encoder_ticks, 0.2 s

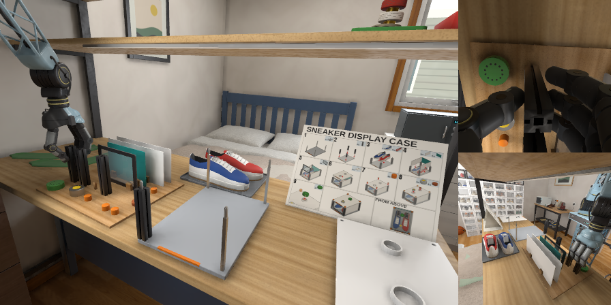R joints -56 34 -11 109 7 34 29, 502 469 116, 7 2 -100, 97 22 7, 23, tips 0 -24 176, 30 21 178, 0 23 178, -30 20 178. Torso joints 500. Base. Camera 259 -483 421, 73 61 -31, 65 -76 6
1411,2435,1927,3287,2125,2438,2381,23,0,-24,176,30,21,178,0,23,178,-30,20,178,500,0,0,2048

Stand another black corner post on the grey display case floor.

1411,2435,1927,3287,2125,2438,2381,5,0,-2,166,30,11,174,0,11,173,-30,10,174,500,0,0,2048
